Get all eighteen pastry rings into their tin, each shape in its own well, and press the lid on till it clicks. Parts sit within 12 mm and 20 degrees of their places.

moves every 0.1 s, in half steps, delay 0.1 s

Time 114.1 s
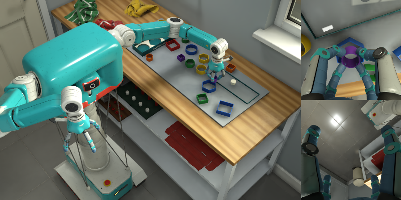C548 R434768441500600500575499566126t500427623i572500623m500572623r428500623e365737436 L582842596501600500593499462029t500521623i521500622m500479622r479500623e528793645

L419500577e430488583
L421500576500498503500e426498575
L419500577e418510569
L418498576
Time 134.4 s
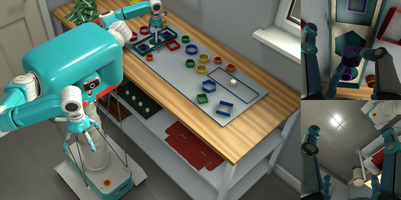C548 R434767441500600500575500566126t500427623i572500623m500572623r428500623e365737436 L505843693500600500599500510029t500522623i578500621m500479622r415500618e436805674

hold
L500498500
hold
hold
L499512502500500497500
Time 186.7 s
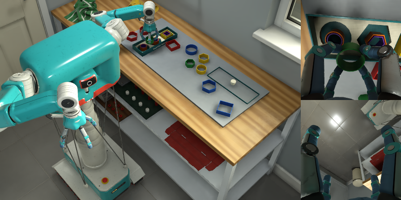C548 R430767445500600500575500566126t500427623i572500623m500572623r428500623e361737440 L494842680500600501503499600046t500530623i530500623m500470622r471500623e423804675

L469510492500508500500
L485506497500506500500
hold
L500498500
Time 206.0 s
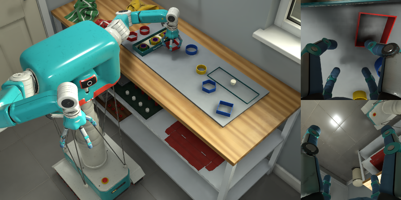C548 R430767445500600500575499566126t500427623i572500623m500572623r428500623e361737440 L534845664500600499515501599068t500541623i541500623m500459623r459500623e464805682

L577500420e597478489
L577500420500504500500e596474483
L577498420
L577498420501504498500
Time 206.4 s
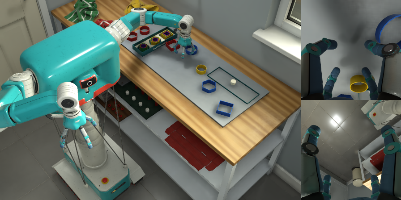C548 R430767445500600500575499566126t500427623i572500623m500572623r428500623e361737440 L551846647500600500517500599068t500541623i541500623m500459623r459500623e486801678

L577498420501504498500
L574500425500504500500
L566502432498504499500
L548508451498504499500
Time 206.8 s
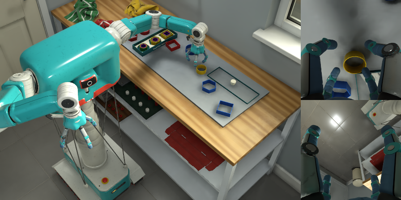C548 R430768445500600500575499566126t500427623i572500623m500572623r428500623e361737440 L567846631500600500520500598068t500541623i541500623m500459623r459500623e505800667

L529514469
L512510487500502500500
hold
L500498500
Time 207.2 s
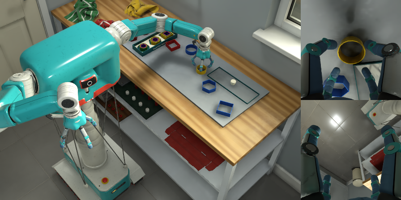C548 R430767445500600500575499566126t500427623i572500623m500572623r428500623e361737440 L571848627500600500521500598068t500541623i541500623m500459623r459500623e509800663

hold
L499500502
L499510502
L502520501
L502524501
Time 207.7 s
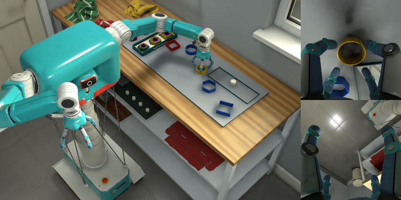C548 R430767445500600500575499566126t500427623i572500623m500572623r428500623e361737440 L572851627500600500521500598068t500541623i541500623m500459623r459500623e509801663

L500520500t500497500i498500500m500502500r503500500
L497514500t500495500i495500500m500505500r505500500
L499506502t500495500r505500500
Lt500495500i495500500m500505500r505500500
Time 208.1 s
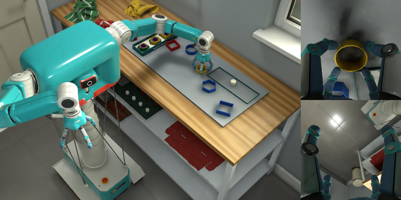C548 R430767445500600500575499566126t500427623i572500623m500572623r428500623e361737440 L572855627500600500521500598061t500537623i537500623m500463623r463500623e509803663

L500498500t500498500i498500500m500502500r502500500
Lt500494498i492500498m500508498r508500498
Lt500491498i487500497m500513497r513500497
L499496502t500490497i486500496m500514496r514500496
L499480502i487500497
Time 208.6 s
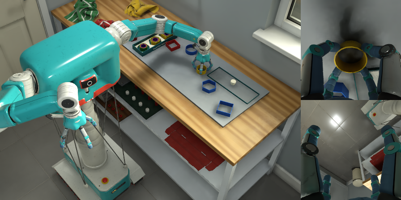C548 R430767445500600500575500566126t500427623i572500623m500572623r428500623e361737440 L572855627500600500521500598054t500533623i534500623m500466623r467500623e509803663

L499456502i488500497m500512497r512500497
L486446509t500492498r511500497
L465448521i489500497m500511497e475488528
L440462538e449488547
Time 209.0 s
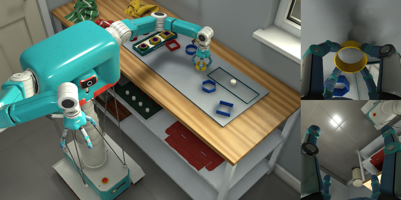C548 R430768445500600500575500566126t500427623i572500623m500572623r428500623e361737440 L568845629500600500521500598053t500533623i534500623m500466623r467500623e507799666

L419478550e428478562
L410488556t500493498e413484563
L407494556
L407498556
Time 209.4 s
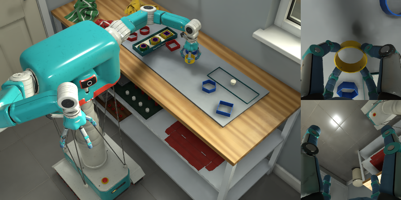C548 R430767445500600500575499566126t500427623i572500623m500572623r428500623e361737440 L550842640500600500521500598054t500533623i534500623m500466623r467500623e489797678

L409498558
L409498558
L409498558e390514519
L409498558e386512511
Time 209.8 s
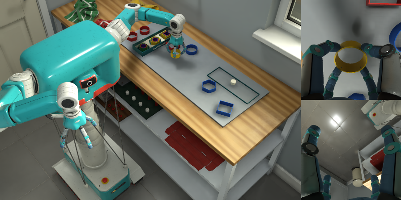C548 R430767445500600500575500566126t500427623i572500623m500572623r428500623e361737440 L530842652500600500521500598054t500533623i534500623m500466623r467500623e465798684

L407498556
L407498556
L409498558e385502486
L409498558e387526468
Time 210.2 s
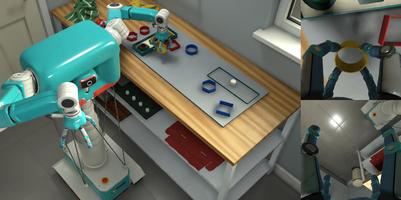C548 R430767445500600500575500566126t500427623i572500623m500572623r428500623e361737440 L510842664500600501521499598054t500533623i534500623m500466623r467500623e440798683

L410498556e393524460
L417500553500500500500e407524455
L426502548e421516455
L443508535e443506466
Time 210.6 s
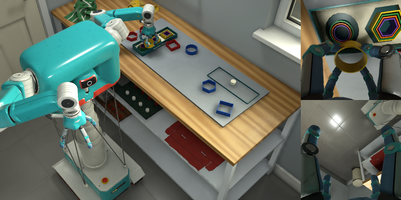C548 R430767445500600500575500566126t500427623i572500623m500572623r428500623e361737440 L491843675500600500521500598054t500533623i534500623m500466623r467500623e420803674

L464510523
L483508510
L495502504
hold
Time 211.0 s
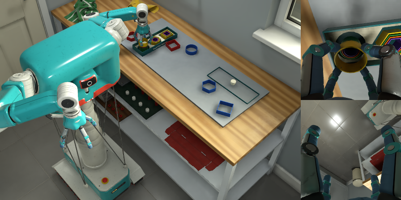C548 R430767445500600500575499566126t500427623i572500623m500572623r428500623e361737440 L486845678500600500522500598054t500533623i534500623m500466623r467500623e415803671

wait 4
L503500500
hold
hold
hold
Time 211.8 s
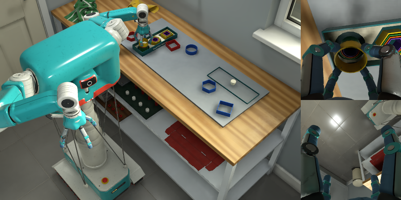C548 R430767445500600500575500566126t500427623i572500623m500572623r428500623e361737440 L486845678500600500521500598054t500533623i534500623m500466623r467500623e415803671

L497502500e497510493
L497506500498500499500e499522487
L497510500e499528484
L500514500e501528486
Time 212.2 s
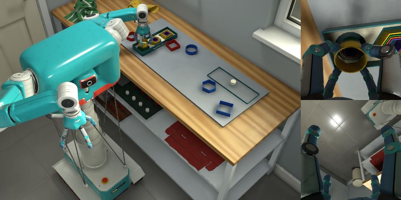C548 R430767445500600500575500566126t500427623i572500623m500572623r428500623e361737440 L486846678501600500521500598054t500533623i534500623m500466623r467500623e415807669

L500524500
L500530500
L500528500
L500520500t500494498i491500498m500509498r508500498
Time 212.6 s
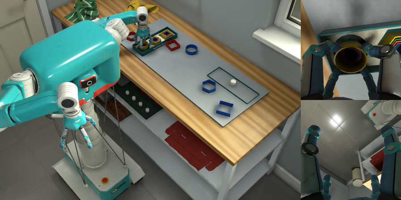C548 R430767445500600500575500566126t500427623i572500623m500572623r428500623e361737440 L486852678500600500521500598054t500533623i534500623m500466623r467500623e415810666

L500512500t500498500i497500500m500503500r503500500
L500504500t500501500i501500500m500499500r499500500
Lt500502500i502500500m500498500r498500500
Lt500503500i503500500m500497500r497500500
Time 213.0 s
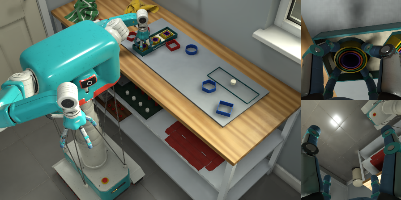C548 R430767445500600500575500566126t500427623i572500623m500572623r428500623e361737440 L486854678500600500521500598056t500535623i535500623m500465623r465500623e415811666

Lt500504500i504500500m500496500r496500500
Li503500500m500497500
L500494500
L500476500
